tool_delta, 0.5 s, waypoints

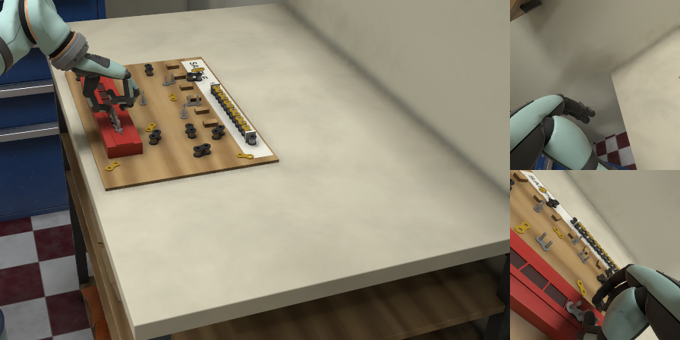R -209 551 1033, 11 99 -6, 97 -9 23, 6, tips 15 26 90, 15 52 92, 6 36 61. L -416 251 1427, 0 100 0, -73 0 -69, 81, tips 13 10 103, 18 -89 104, 3 -90 105. Camera 1426, 2 54 84, 100 -4 0

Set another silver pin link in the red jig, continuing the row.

R518562496505505504501t500500500i500500500m500500502 L500500500500500500500
